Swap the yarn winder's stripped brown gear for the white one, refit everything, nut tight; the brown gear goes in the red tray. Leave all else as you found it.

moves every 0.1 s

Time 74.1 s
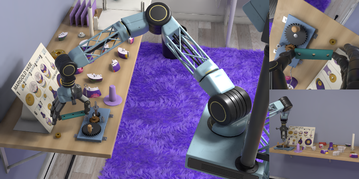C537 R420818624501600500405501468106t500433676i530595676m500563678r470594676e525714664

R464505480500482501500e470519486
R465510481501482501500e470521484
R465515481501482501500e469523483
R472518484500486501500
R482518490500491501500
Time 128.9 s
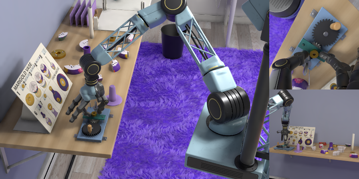C537 R446826638500600500408500460031t500472676i530622659m500526678r470622659e543702671

R500501500500482500500t500505500m500495500
Rt500501500m500495500
Rt500502499m500496499
Rt500507498i500496504m500489496r500495504
Rt500512496i500493506m500483493r500493506
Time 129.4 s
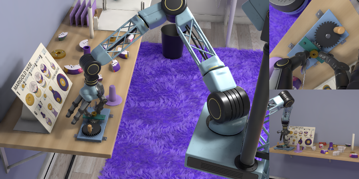C537 R446826638500600500416500446023t500476676i530623658m500522678r470622659e543704673

R500501500500509500500t500513496i500493506m500482493r500492506
R500501500500527500500i500492506m500481493r500492506e498488489
R500501500500542500500t500512496i500492506r500492506
R500501500500548500500i500492506r500492505e496480482
R500500500500548500500i500492505r500492505
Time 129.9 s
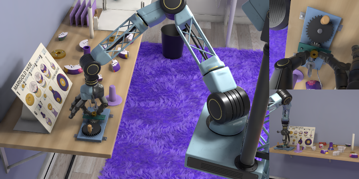C537 R446826638500600500400500501021t500477676i530611668m500521678r470609668e542699667

R500501500500548500500i500492505r500492505e495481480
R500501500501549500500i500492505r500492505
R500501500501546500500i500492505r500492504e495483480
R500501500500540500500t500510496i500495503m500484494r500493503
R500501500500527500500t500504499i500501499m500493498r500501500
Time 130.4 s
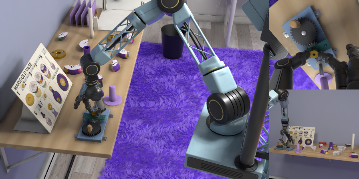C537 R446826638500600500425500567021t500477676i530600674m500521678r470598674e538691658

R500501500500515500500t500499500i500505497m500501500r500506497
R500501500500504500500
R500501500500496500500
R500501500500480500500t500499500m500501500
R500501500500464500500t500498500m500502500e508511517
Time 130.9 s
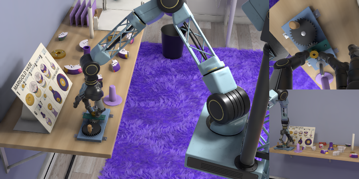C537 R446826637500600500423500563026t500475676i530605672m500524678r470604671e538690657

R500502500500453500500t500496500m500504500
R500502500499450500500i500506496r500506497e509518523
R500501499500450500500i500512492r500512492
R500501500500452500500i500514490r500514490e509518521
R500501500500453500500t500501500i500514489m500499500r500515489
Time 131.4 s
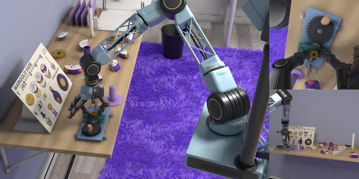C537 R446826637500600500402500483033t500471676i530617663m500527678r470617663e541699667

R500502500500460500500t500505500m500495500
R500501500500468500500e505512512
R500501500500481500500t500505500m500495500
Rt500501500m500495500
R500501500500499500500t500503499m500495498r500499501
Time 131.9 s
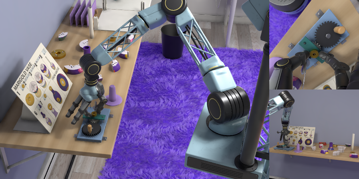C537 R446826638500600500416500446025t500475676i530624657m500523679r470625657e543705673

R500501499500501500500t500508497i500494505m500487495r500496504
R500501500500516500500t500513495i500493506m500481492r500493506
R500501500500534500500i500492506r500491507e497484486
R500500499500545500500i500492506m500481493r500491507
R500500500500548500500t500512496i500492506r500494504e496480482
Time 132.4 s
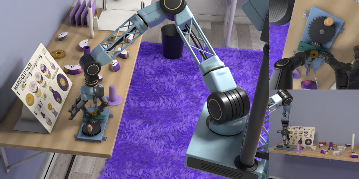C537 R446826638500600500400500490022t500476675i530614665m500521677r470610669e542700669

R500500499500548500500i500492505r500497502
R500500500500549500500i500492505e495480480
R500500500500548500500i500492505
R500500500500544500500i500492505e496483481
R500500499500536500500t500508498i500496502m500488496r500502499
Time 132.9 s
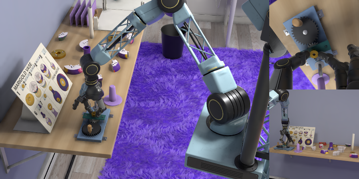C537 R446826638500600500420500560022t500476675i530603673m500521677r470605672e539691659

R500501500500522500500t500502499i500503498m500497499r500501500
R500501500500510500500t500499500i500506497m500501500
R500501500500501500500i500505497
R500501500500491500500t500499500
R500501500500473500500m500501500e506508512
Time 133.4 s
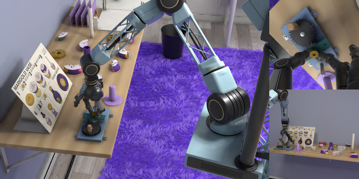C537 R446826637500600500428500570026t500474676i530607670m500524678r470605672e538689656

R500501500500458500500t500497500i500501499m500503500r500502499
R500501500500451500500t500497500e509517522
R500501500500451500500i500506496r500507495
R500502500500451500500i500511492r500512491e509518521
R500501500500452500500t500499500i500512492m500501500r500513490
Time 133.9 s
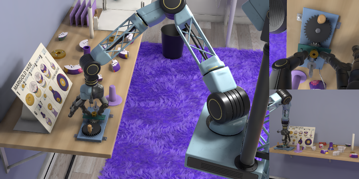C537 R446826638500600500400500501032t500471676i530612666m500526678r470612668e541698666

R500501500500455500500t500502500i500512491m500498500r500513489e507518518
R500501500500463500500t500505500m500495500
R500502500500473500500
R500501500500486500500t500505500m500495500
R500501500500495500500t500505500i500501499m500495500
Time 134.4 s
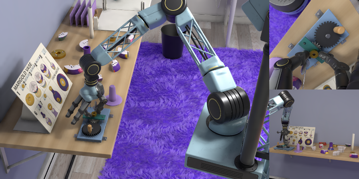C537 R446826638500600500416500446024t500475676i530624657m500522678r470624657e543704673

R500501500t500503499i500499500m500495498r500499501
Rt500507497i500494505m500487495r500495505
R500501500500501500500t500512495i500493506m500481492r500493506
R500501500500514500500i500492506r500493506e500494496
R500501500500532500500t500512496i500492506m500481493r500492506
